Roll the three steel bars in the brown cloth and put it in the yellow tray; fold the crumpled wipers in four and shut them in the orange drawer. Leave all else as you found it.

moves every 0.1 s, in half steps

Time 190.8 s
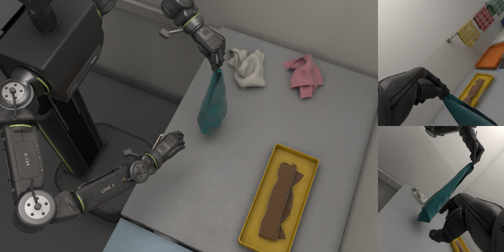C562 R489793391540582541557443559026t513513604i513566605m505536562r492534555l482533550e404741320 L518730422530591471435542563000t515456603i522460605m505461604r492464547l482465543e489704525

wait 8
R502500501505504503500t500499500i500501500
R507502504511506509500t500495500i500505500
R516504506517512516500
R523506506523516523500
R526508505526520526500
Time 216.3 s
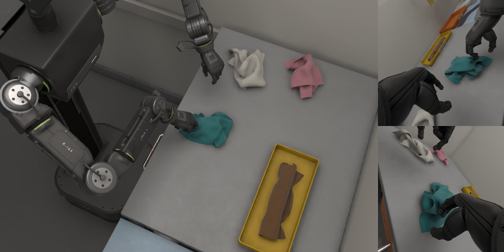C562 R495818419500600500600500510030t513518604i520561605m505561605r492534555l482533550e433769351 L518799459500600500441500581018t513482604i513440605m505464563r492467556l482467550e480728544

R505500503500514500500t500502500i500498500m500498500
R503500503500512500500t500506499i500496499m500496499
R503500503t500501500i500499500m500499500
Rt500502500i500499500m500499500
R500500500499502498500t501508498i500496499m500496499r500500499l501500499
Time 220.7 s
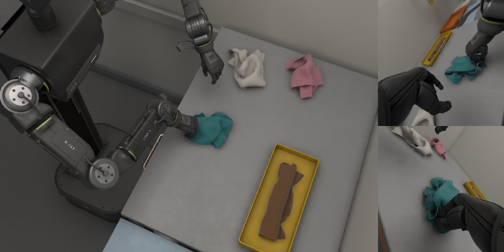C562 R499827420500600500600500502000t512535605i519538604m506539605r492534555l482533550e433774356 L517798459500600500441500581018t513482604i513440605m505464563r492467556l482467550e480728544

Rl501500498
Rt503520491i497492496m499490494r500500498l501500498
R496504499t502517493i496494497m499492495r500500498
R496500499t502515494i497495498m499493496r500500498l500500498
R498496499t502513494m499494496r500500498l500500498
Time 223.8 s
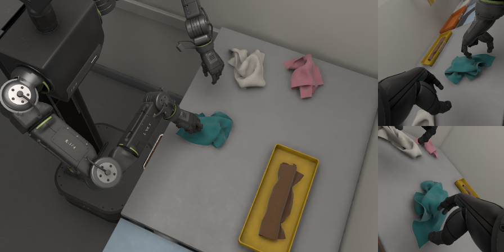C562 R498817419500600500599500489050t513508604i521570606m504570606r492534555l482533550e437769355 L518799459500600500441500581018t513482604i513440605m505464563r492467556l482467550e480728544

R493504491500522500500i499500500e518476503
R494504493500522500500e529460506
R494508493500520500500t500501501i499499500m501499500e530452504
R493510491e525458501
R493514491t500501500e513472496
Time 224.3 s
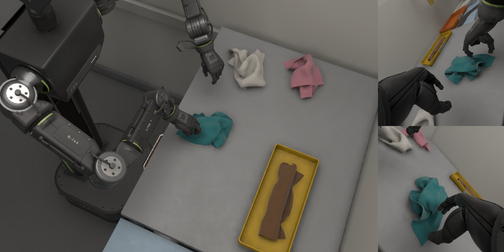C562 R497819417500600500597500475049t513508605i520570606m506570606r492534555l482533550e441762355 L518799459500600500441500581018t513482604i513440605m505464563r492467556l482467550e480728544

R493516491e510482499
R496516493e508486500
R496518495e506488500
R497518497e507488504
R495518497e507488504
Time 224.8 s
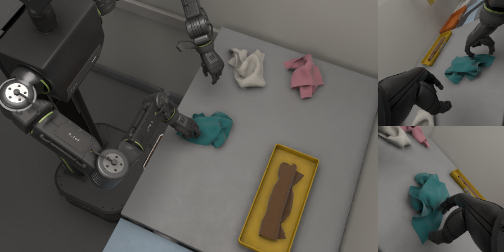C562 R497822416500600500597500474048t513509604i520570606m506570606r492534555l482533550e443759355 L518798459500600500441500581018t513482604i513440605m505464563r492467556l482467550e480728544

R496516499e507490504
R497514497e505496505
R498512499
R498512499
R498510499
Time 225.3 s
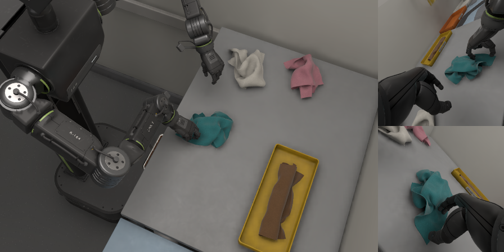C562 R496825416500600500597500474048t513509604i520570606m506570606r492534555l482533550e443758356 L518799459500600500441500581018t513482604i513440605m505464563r492467556l482467550e480728544

R498510499
R498508499
R498508499
R498506499
hold
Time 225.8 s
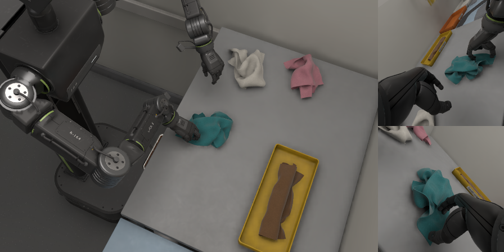C562 R496827416500600500597500474048t513509604i520570606m506570605r492534555l482533550e443759356 L518798459500600500441500581018t513482604i513440605m505464563r492467556l482467550e480728544

Rm499500500
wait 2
Rt500505500i500495500m500495500
Rt500511500i500490500m500490500
Rt500512500i500488500m500488500
Rt500508500i500492500m500492500
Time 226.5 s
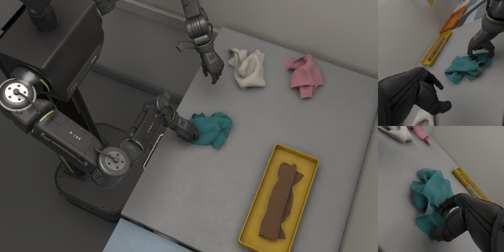C562 R496827416500600500597500475033t513516605i520562606m505561605r492534555l482533550e443759356 L518799459500600500441500581018t513482604i513440605m505464563r492467556l482467550e480728544

Rt500504499i500497499m500498499
Rt501509498i500495499m500497499r500500498l501500498
Rt501512497i499494498m500495498
Rm500495499r500500497
Rl501500498
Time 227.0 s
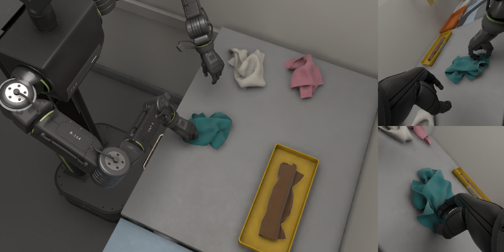C562 R496827416500600500597500474013t513529602i519554604m505554603r492534553l482533548e443759356 L518799459500600500441500581018t513482604i513440605m505464563r492467556l482467550e480728544

Rt500504500i500497500m500497500r500500498
Rt500502500r500500498l500500498
Rt500502500i500497500m500498500r500500498l500500498
Rm500498500r500500498
Rt500499501i500499501m500499501r500500498l500500498
Rt500497501m500500501r500501498l500501499
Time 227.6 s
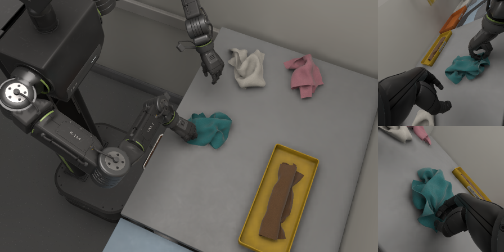C562 R496827416500600500597500474006t514532602i519551604m505551603r492534550l482533545e443759356 L518799459500600500441500581018t513482604i513440605m505464563r492467556l482467550e480728544

Rt500501500i500498500m500499500r500501499
Rt500504499i500497499m500497499r500501499l500501499
Rr500501499
Rl500501499
Ri500498500
Rt501503499i500498500r499501499
Rm500499500
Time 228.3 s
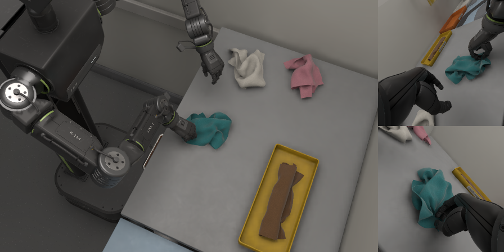C562 R496827416500600500597500474002t513534602i519548604m505548603r491536547l482535543e443759356 L518799459500600500441500581018t513482604i513440605m505464563r492467556l482467550e480728544

hold
Ri500498499
Ri500498500m500499500
hold
R498496499
R498492499t500504500i499498500m500499500
R498488499
R498482499t500504499
R498476499t501505499i500496499m500497500
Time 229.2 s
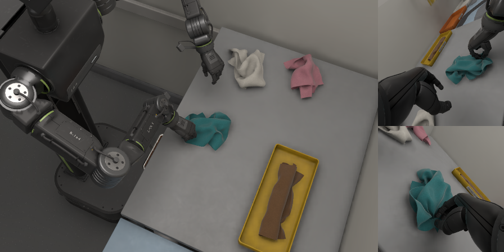C562 R496826416500600500597500474000t513535603i519548605m505547604r491536547l482535543e443759356 L518799459500600500441500581018t513482604i513440605m505464563r492467556l482467550e480728544

R498470501
R498466501
R498462501t500506498i499496499m500497499e509472495
R498460499i499495499m500496499e515456496
R498460499e518448497
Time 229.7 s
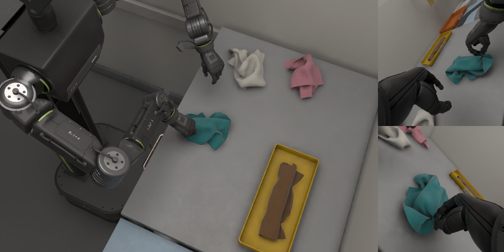C562 R496820416500600500597500474000t513534603i519547605m505546605r491536547l482535543e444755354 L518799459500600500441500581018t513482604i513440605m505464563r492467556l482467550e480728544

R498466499e516452500
R498474501t501507497e513462503
R498484499i499495498e509476502
hold
hold
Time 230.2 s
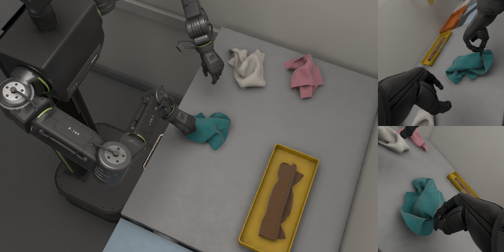C562 R496815416500600500597500474000t513534603i519546605m505545605r491536547l482535543e447748354 L518799459500600500441500581018t513482604i513440605m505464563r492467556l482467550e480728544

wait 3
Li500498500
Lt500506501i501492501m500499506
Lt500516501i503482501m499491526
Lt500524500i503477500m498466540
Lt500523498i505481499m500455536
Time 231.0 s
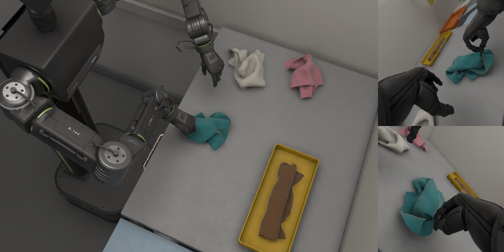C562 R496815416500600500597500474000t513534603i519546605m505545605r491536547l482535543e447748354 L518799459500600500441500581034t513491605i514428607m504461578r492467556l482467550e480729544

Li505488498m501457518
Li504495498
Li502497499m501487499
hold
hold
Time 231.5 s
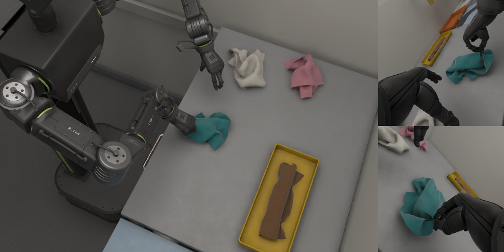C562 R496815416500600500597500474000t513534603i519546605m505545605r491536547l482535543e447748354 L518799459500600500441500581080t513510603i520413605m505411605r492467556l482467550e480729544

Lm500499500
Lt500495501i500502500m500502500
R498490499 L498498499499500502500t500488501i500507500m500508500
R499480498500498500500 L498498499495498505500t500484501i500511500m500512500
R503464497500496500500e505466495 L496498499493498510500t500487500m500512500
R505452495500494500500e509442495 L495498497489496513500t500489500i500509499m500512500
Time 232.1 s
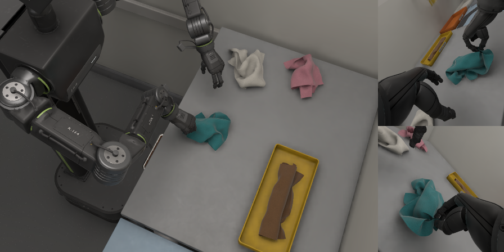C562 R497813416500600500597500475000t513534603i519546605m505545605r491536547l482535543e447746354 L518799459497600498441500581061t513496604i520423605m505421605r492467556l482467550e480729544

R507442494500492500500e509432493 L495496497486496516500i500505500m500511500
R509436493500492500500e507430494 L495496497485494519500i500506500m500505500
R508434492500492500500e505424495 L495496497485494519500i500505500m500504500
R508432492500492500500e502430491 L495496497485494519500t500495500i500502500m500500499r500499499
R508432492500492500500e496428493 L495496497485496519500t499500500i500501500m500501500r500499500
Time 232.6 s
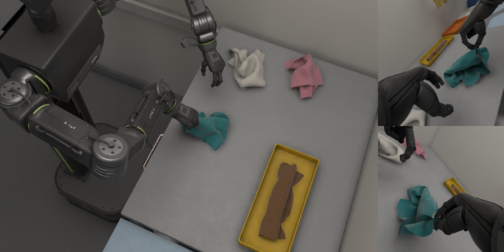C562 R499801414500600500598500480000t513534603i519546605m505545605r491536547l482535543e448732352 L517798458485598488438500579045t513488604i520431605m505431605r492467556l482467550e479729545

R506432492500492500500e495424495 L497496497485496519500t500498500i500502500m500502500e502500501
R506434490500492500500e493430496 L495498495485496519500t500502500i500501500
R506434490500492500500e490438494 L496496495485494519500m500501500
R503436489500492500500 L494498493485494519500
R503434487500492500500 L493496491485494519500
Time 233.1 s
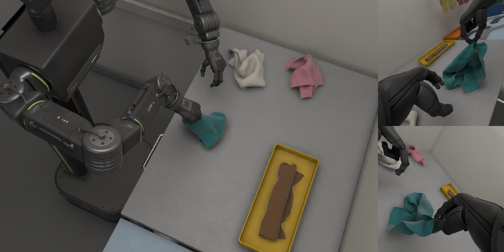C562 R500790413500600500599500485000t513534603i519546605m505545605r491536547l482535543e446719351 L516798457475594479436500577043t513488604i520432605m505432605r492466556l482467550e479729545

R500434485500494500500 L493496491483494519500
R500434484500494500500 L493496491482494518500
R499436482500494500500 L496498493480492518500
R498436480500494500500e476462482 L493498491480492518500
R496436478500494500500t500508498 L493498491480492518500
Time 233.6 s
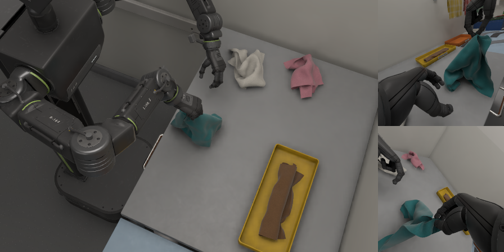C562 R501776410500600499599500490000t513534603i519546605m505545605r491536547l482535543e442712347 L515797455463586465432501574044t513489604i520432605m505432605r492466556l482467550e478731545

R493436477500494500500 L493498491480492518500
R493436477500494500500 L493498490482492518500
R493436475500494500500m499496498 L493500490482492518500
R493436475500494500500 L492500488482492518500
R493438475500494500500 L492500488480492518500
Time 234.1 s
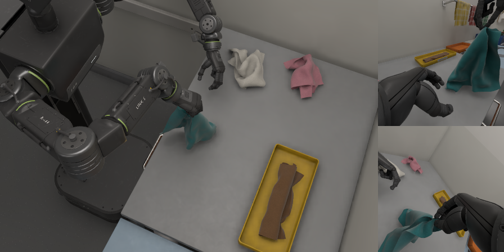C562 R500764405500600499600500494000t513534604i519546605m505545605r491536547l482535543e436706343 L514797453455576453429501570044t513489604i520432605m505432605r492466556l482467550e478734545

R493438475500494500500m500496498e470472483 L492498488480492518500
R493438475501494502500t501508497e471472485 L490498488480492518500
R493436475500494500500 L490498488480494518500
R493436475500494500500 L490500488480494518500e498528499
R493436475500494500500 L492500488480492518500e496532499
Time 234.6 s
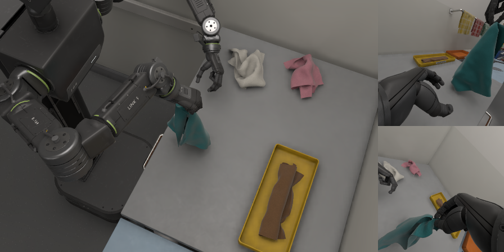C562 R500753401500600500600500498000t513534604i519546605m505545605r491536547l482535543e430701340 L513797451449564443426501567044t513489604i520432605m505432605r492466556l482467550e478738545

R493438475500494500500 L492500488482492518500e494534500
R493444477 L493500490483492515500
R493456481500496500500 L493500491487494512500
R495470489
R496484493
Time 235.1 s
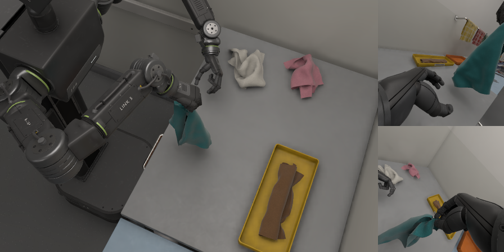C562 R499742397500600499600500502000t513534604i519546605m505545605r491536547l482535543e426698338 L512796448446551433422500563044t513489604i520432605m505432605r492466556l482467550e477743545

hold
L496498499
hold
hold
hold
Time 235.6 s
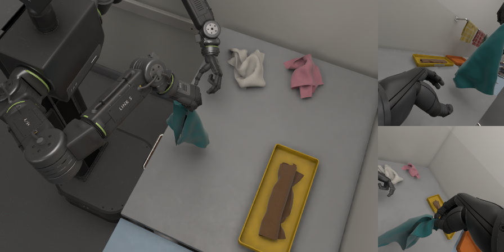C562 R499741396500600499600500502000t513534604i519546605m505545605r491536547l482535543e426698338 L511796448446550433422500563044t513489604i520432605m505432605r492466556l482467550e477743545

hold
hold
hold
hold
hold
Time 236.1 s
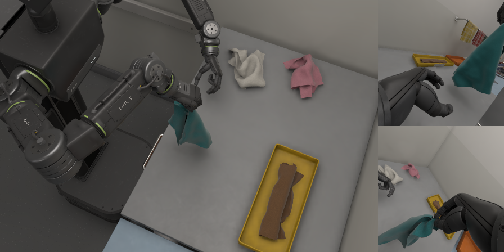C562 R499741396500600499600500502000t513534604i519546605m505545605r491536547l482535543e426698338 L511796448446550433422500563044t513489604i520432605m505432605r492466556l482467550e477743545

hold
hold
hold
hold
hold
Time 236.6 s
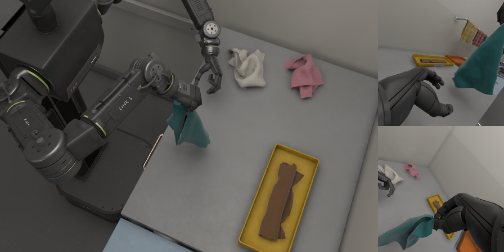C562 R499741396500600499600500502000t513534604i519546605m505545605r491536547l482535543e426698338 L511796448446550433422500563044t513489604i520432605m505432605r492466556l482467550e477743545

hold
hold
hold
hold
hold
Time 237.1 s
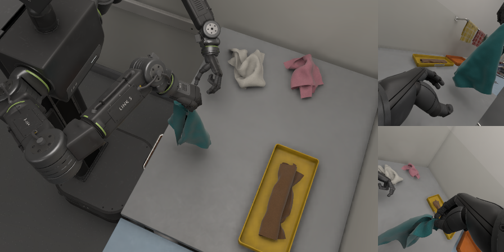C562 R499741396500600499600500502000t513534604i519546605m505545605r491536547l482535543e426698338 L511796448446550433422500563044t513489604i520432605m505432605r492466556l482467550e477743545

hold
hold
hold
hold
hold
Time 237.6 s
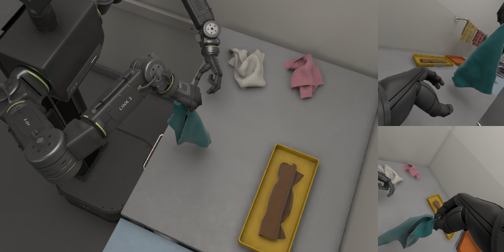C562 R499741396500600499600500502000t513534604i519546605m505545605r491536547l482535543e426698338 L511796448446550433422500563044t513489604i520432605m505432605r492466556l482467550e477743545

hold
hold
hold
hold
hold
R496498499500494500500 L501498496498502501500
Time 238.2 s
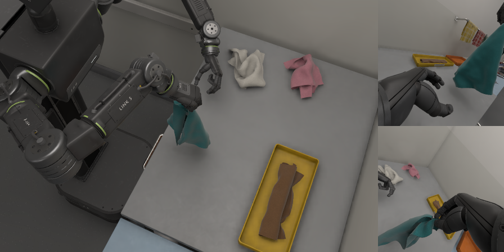C562 R499741396500600499600500502000t513534604i519546605m505545605r491536547l482535543e426698338 L511796448446550433422500563044t513489604i520432605m505432605r492466556l482467550e477743545

R494498500500486500500 L504498491498504501500
R492498502502474499500 L508496483500506500500e512518484
R490498503502466499500 L512494476500508500500
R488498503502460499500 L515494473500510500500
R486498502500458500500 L517494472500510500500
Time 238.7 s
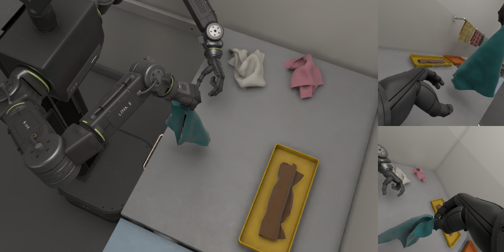C562 R498741397500600500598500518000t513534604i519546605m505545605r491536547l482535543e425700336 L513796445443550435425500566044t513489604i520432605m505432605r492466556l482467550e479745543

R486500502500458500500 L517494472500510500500
R486500502500458500500e492518488 L515494473500510500500e522520469
R487500504500458500500 L515494471500510500500e520522469
R487498504502458499500 L515494471500510500500e520522467
R487498504502456499500 L515494471500510500500e520520467
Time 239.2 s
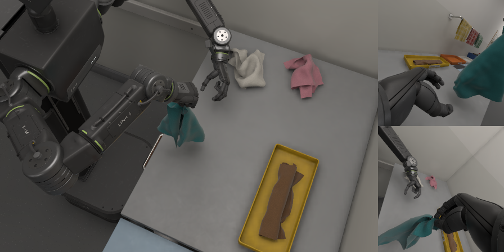C562 R496741398500600499589500545000t513534604i519546605m505545605r491536547l482535543e423704333 L517795440438549439430500571044t513489604i520432605m505432605r492466556l482467550e483749537

R488498503502456499500 L515494471498510501500e519520465
R488500503500456500500 L513494471498510501500e519520465
R488498503500458500500 L513494471500508500500e519522464
R487500504500458500500 L510494470500508500500
R487498504500458500500 L508494469500510500500
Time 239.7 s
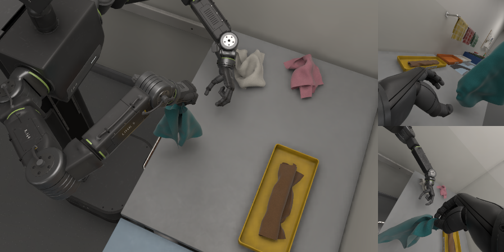C562 R494741399500600500573500569000t514534604i519546605m505545605r491536547l482535543e424708332 L520794435434549443435500576044t513489604i520432605m505432605r492466556l482467550e487752531

R487500504500456500500 L508494469500510500500
R487498504500456500500 L507494467500510500500e516520460
R487500504500456500500 L505494467500510500500
R487498504502458499500 L503496468498508501500
R487500506501458502500 L503494468498508501500
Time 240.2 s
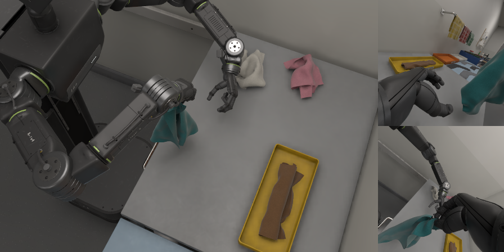C562 R492741399500600499552500586000t514534604i519546605m505545605r491536547l482535543e426713332 L521793429430548447440500580044t513489604i520432605m505432605r492466556l482467550e490755524

R487498506501458502500 L501494466500508500500
R487500506501458502500e518504514 L501494466500508500500
R487498504500458500500e514492513 L498494465500510500500
R487498504500458500500e513482515 L498494465500510500500
R487498504500456500500e513478517 L497494466500510500500
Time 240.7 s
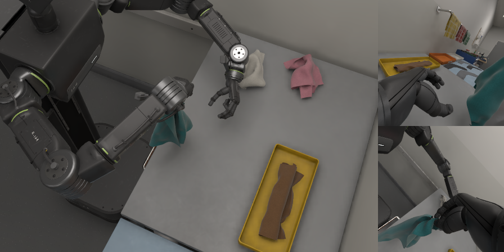C562 R490741400500600500523500597000t514534604i519546605m505545605r491536547l482535543e429713334 L522793422426548452445500584044t513489604i520432605m505432605r492466556l482467550e493757516

R487500504500456500500e516480518 L497494466500508500500
R489498505500456500500e516480520 L497494466500508500500
R489498505500458500500e517478522 L498494465500508500500
R489498505500460500500e517480522 L498494465498510501500
R488498503500464500500e514484519 L498494471
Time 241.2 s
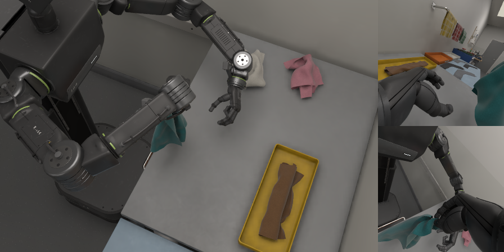C562 R488741401500600500494500600000t514534604i519546605m505545605r491536547l482535543e432709338 L522792416423547457451500587044t513489604i520432605m505432605r492466556l482467550e495757509

R490498503500472500500e513486517 L497496476500506500500
R492498502500482500500e510492512
R494498502e506498507
Re503500503
hold
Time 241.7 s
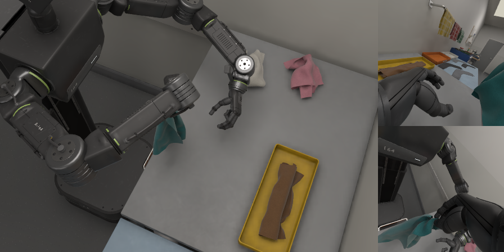C562 R487741402500600500481500598000t514534604i519546605m505545605r491536547l482535543e433707340 L522791413422547459453500588044t513489604i520432605m505432605r492466556l482467550e496757505

hold
hold
hold
hold
hold
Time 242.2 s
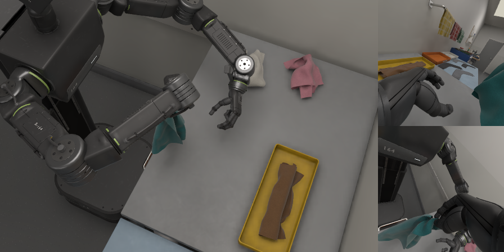C562 R487741402500600500481500598000t514534604i519546605m505545605r491536547l482535543e433707340 L522791413422547459453500588044t513489604i520432605m505432605r492466556l482467550e496757505

hold
hold
hold
hold
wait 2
R498500501500498500500 L493498496499502502500t500495500i500505500m500505500
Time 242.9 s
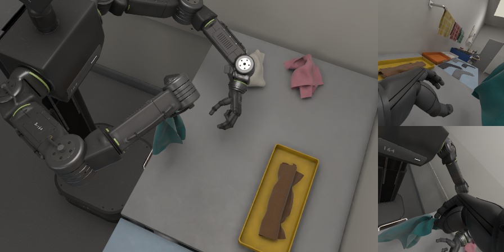C562 R487741402500600500481500598000t514534604i519546605m505545605r491536547l482535543e433707340 L522791413422547459453500588044t513489604i520432605m505432605r492466556l482467550e496757505

R498500499500496500500e504492507 L487500491499504502500t500490500i500511500m500510500
R498500499500492500500 L479502485497506505500t500497500i500501500m500501500
R496498499500490500500 L474504480498508507500t500492499i500503500m500503500r500500498l501500499
R496498501500490500500e507490510 L469504478496508507500t500498500i500503500m500503500r500501500l500500501
R496498501500488500500e503484512 L466504476496510507500t500496500i500505500
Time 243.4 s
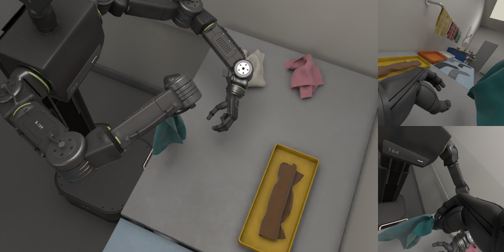C562 R487741402500600500476500597000t514534604i519546605m505545605r491536547l482535543e434706341 L518792409419543461457500590027t513480604i520440605m505440605r492466555l482467550e496759503

R498498499500488500500e504480513 L466504474496510507500i500505500m500505500r500500501l500500501
R498498499500488500500e502474516 L466504474496510509500t500497500i500501500m500501500e496522470
R498498501499488498500e503472518 L466502474496510509500t500499500i500501500m500502500e493526469
R496500501499488498500e502470520 L466504474496510509500t500497499i500502499e491526469
R496498501500488500500e502468520 L466504474496510507500t500501500i500501500
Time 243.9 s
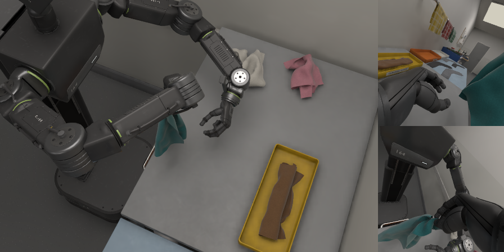C562 R487741402500600500468500595000t514534604i519546605m505545605r491536547l482535543e434701343 L512793405414537466463500593021t513477604i520444605m505443605r492466556l482467550e495763498

R496498501500488500500e502468522 L466504474496510507500t500501500
R496498501500488500500e503466526 L466504474496510507500
R498498499500488500500e501466527 L466504476498510509500
R498498499500490500500 L469502480498508507500
R498498499500492500500e502478520 L477502484497506505500
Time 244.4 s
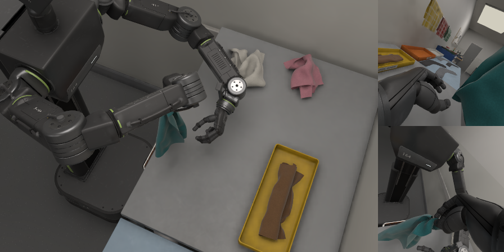C562 R487741402500600500461500592000t514534604i519546605m505545604r491536547l482535543e434694348 L506794400410532471469500595022t513478604i520444605m505444605r492466556l482467550e494765493

L485500490499504502500
hold
hold
hold
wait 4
L493502498
